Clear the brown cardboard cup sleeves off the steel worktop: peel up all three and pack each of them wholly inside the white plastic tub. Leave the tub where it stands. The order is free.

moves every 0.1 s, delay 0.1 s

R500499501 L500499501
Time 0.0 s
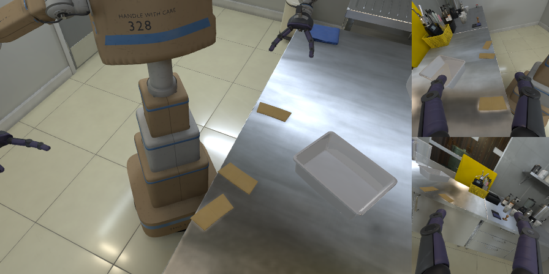C550 R371684386588507453460458419126t500426646i500574647e322645471 L578675501467550420412514545126t500575646i500426647e578587565

hold
L500500500499500498500
L501502499499501496500
L501504498498502494500
L502505497497503491500
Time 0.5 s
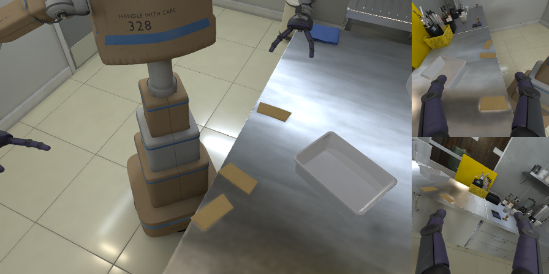C550 R371684386588507453460458419126t500426646i500574647e322645471 L579676501467550420413517546126t500575646i500426647e578587565

L502507496497503488500
L502509496497504486500e502505501
L502510495496505484500e502507503
L503511494496506481500e503508501
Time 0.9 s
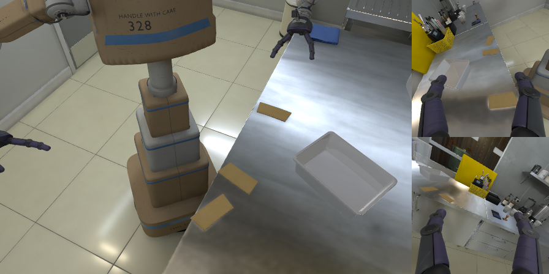C550 R371684386588507453460458419126t500426646i500574647e322645471 L580680499472551419419533549126t500575646i500426647e579589564

L503513494497507478500e504508499
L503515494497508476500e505509499
L502516494498509474500e505510499
L501517493499511473500e505511498
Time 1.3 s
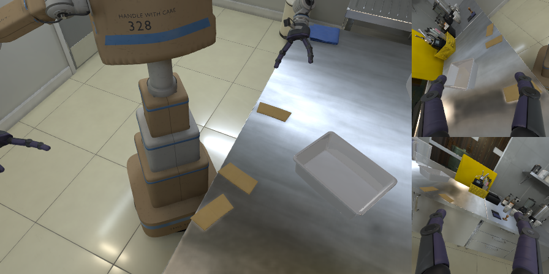C550 R371684386588507453460458419126t500426646i500574647e322645471 L581686496480554418439559554126t500575646i500426647e581593564

L501519494499513470500e505512499
L501519495500514469500e505513499
L500520495502515468500e506512497
L499521496504517466500e506512496
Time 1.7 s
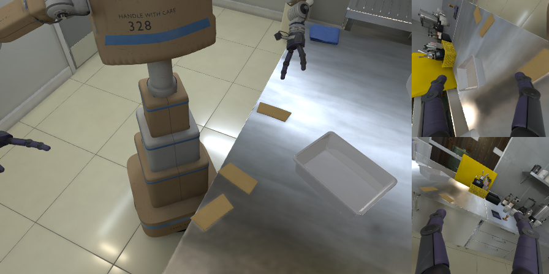C550 R371684386588507453460458419126t500426646i500574647e322645471 L582694493489559420480578560126t500575646i500426647e584599564

L498521497506519466500e505512497
L496521498507521465500e505514497
L496520499508522465500e505514497
L495520500510525465500
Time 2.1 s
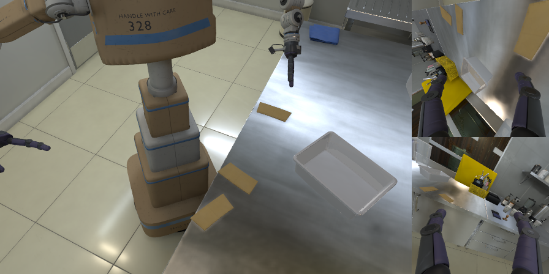C550 R371684386588507453460458419126t500426646i500574647e322645471 L581704491500567426537569562126t500575646i500426647e586605562

L494519501511527466500
L492518502512528466500
L492517503514529467500
L491516504515531468500
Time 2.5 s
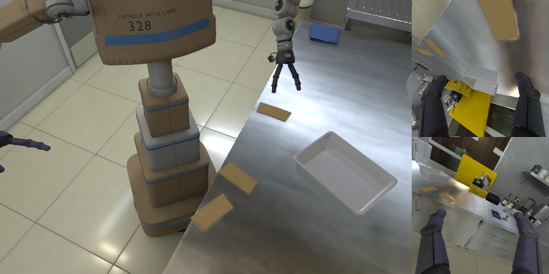C550 R371684386588507453460458419126t500426646i500574647e322645471 L579713492510575435585528545126t500575646i500426647e588611559

L491514505516533470500
L491512506517534471500
L491511506517534472500
L490509506517534474500
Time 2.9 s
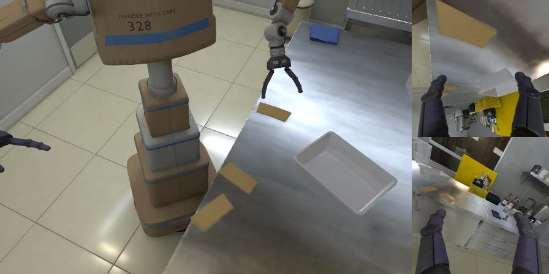C550 R371684385588507453460458419126t500426646i500574647e322645471 L576720494517583447598479499126t500575646i500426647e590618556

L491507506518535476500
L492505507518534478500
L492504507518534479500
L492503507518534480500
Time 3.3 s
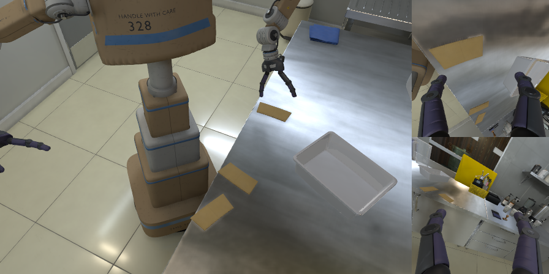C550 R371684385588507453460458419126t500426646i500574647e322645471 L572724496524587458570454445126t500575646i500426647e591624553

L493501506518532482500
L494500506517530484500
L494499506516528486500
L495499506515527487500
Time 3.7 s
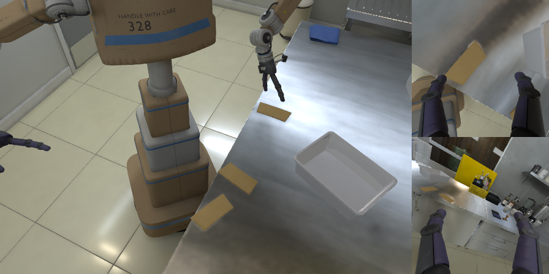C550 R371684385588507453460458419126t500426646i500574647e322645471 L569725499531590468522461411126t500575646i500426647e591629550

L496498505514525488500e501509490
L496498506513522490500e501509490
L497498505512520491500e501509492
L498498505510516493500e500508494
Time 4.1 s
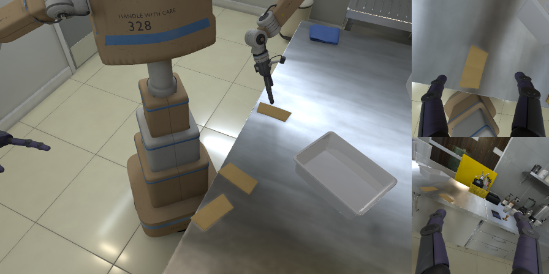C550 R371684385588507453460458419126t500426646i500574647e322645471 L568724501536590475480481404126t500575646i500426647e592632547

L498497504508514494500e499505495
L498497503507512495500
L499498502505509497500
R500498501 L499499502504505498500
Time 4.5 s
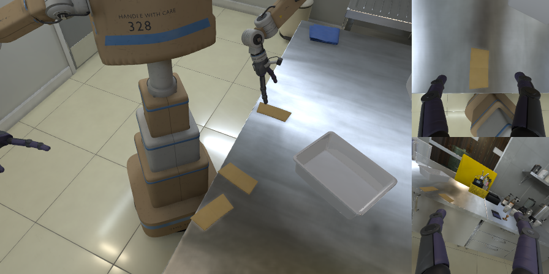C550 R371684385588507453460458419126t500426646i500574647e322645471 L567724502540589478458496409126t500575646i500426647e592635545

hold
L500499501
hold
hold
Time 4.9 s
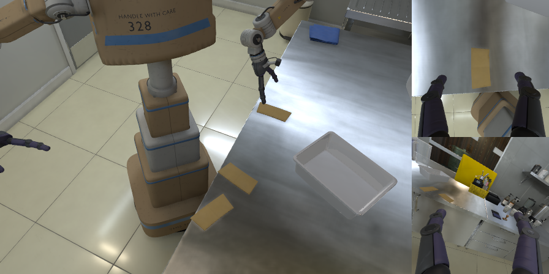C550 R371684385588507453460458419126t500426646i500574647e322645471 L566723502540589479454500411126t500575646i500426647e591636545

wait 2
L501498501
L501498502
L500499502500501500500
L500499502
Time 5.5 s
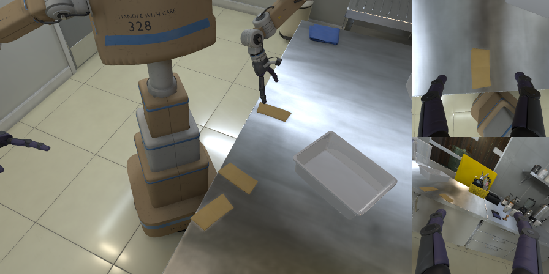C550 R371684385588507453460458419126t500426646i500574647e322645471 L567723503540589479454500411126t500575646i500426647e591635545

hold
L500499501
hold
hold
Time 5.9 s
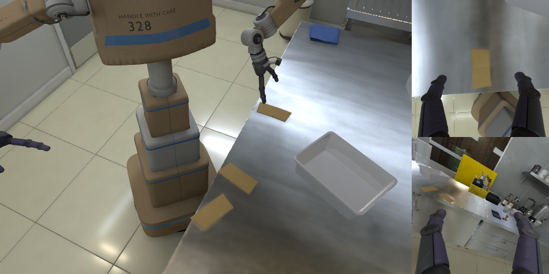C550 R371684385588507453460458419126t500426646i500574647e322645471 L567723503540589479454500411126t500575646i500426647e592635545

Le498502506
hold
Le497503509
hold
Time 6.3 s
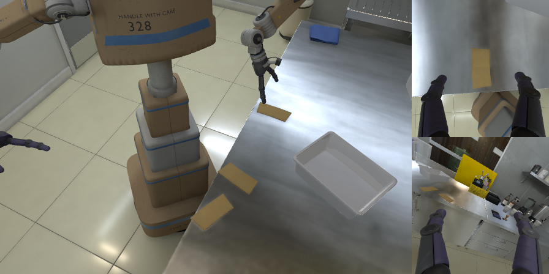C550 R371684385588507453460458419126t500426646i500574647e322645471 L567723503540589479454500411126t500575646i500426647e591636547

Le497503508
hold
Le496503509
L501499500t500496500i500505500
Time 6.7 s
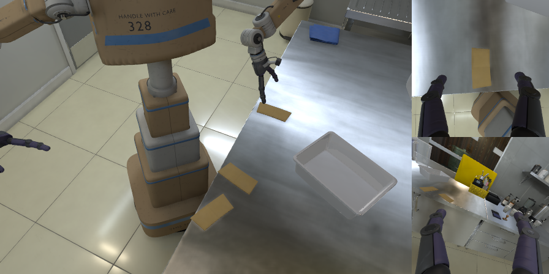C550 R371684385588507453460458419126t500426646i500574647e322645471 L566723503540589479454500411126t500575646i500426647e590637550

L502503501t500488500i500512500
L504508499t500488500i500512500
L505512499t500490500i500511500
L505513499t500493500i500511500
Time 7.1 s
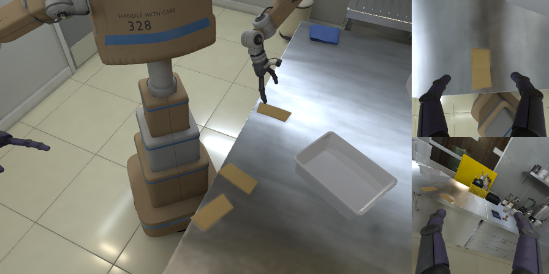C550 R371684385588507453460458419126t500426646i500574647e322645471 L567725502540589479454500411112t500564646i500436647e589638551

L505514499t500495500i500510500
L505515499t500495500i500504500
L505516498t500494500i500503500
L505516498t500497501i500512500
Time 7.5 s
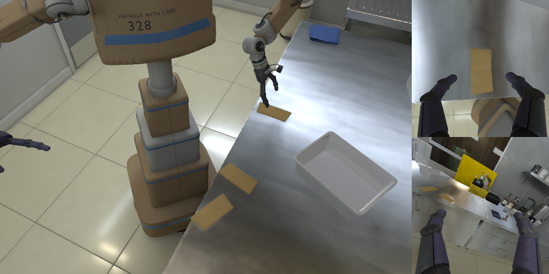C550 R371684385588507453460458419126t500426646i500574647e322645471 L569732502540589479454500411093t500557646i500447647e588642551

L505516498t500501500i500502500
L505515499t500499500
L504515499t500498499
L504513500
